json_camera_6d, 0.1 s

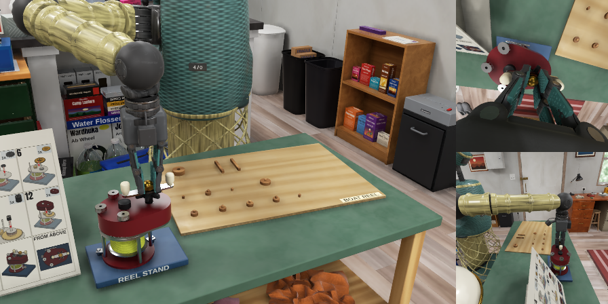R -160 55 932, -1 91 42, 95 -12 28, 18. Camera 631, 2 -91 -42
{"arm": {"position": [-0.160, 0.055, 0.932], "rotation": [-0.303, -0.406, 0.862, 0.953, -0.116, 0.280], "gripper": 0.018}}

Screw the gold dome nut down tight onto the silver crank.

{"arm": {"position": [-0.160, 0.055, 0.933], "rotation": [-0.142, -0.419, 0.897, 0.990, -0.048, 0.134], "gripper": 0.009}}
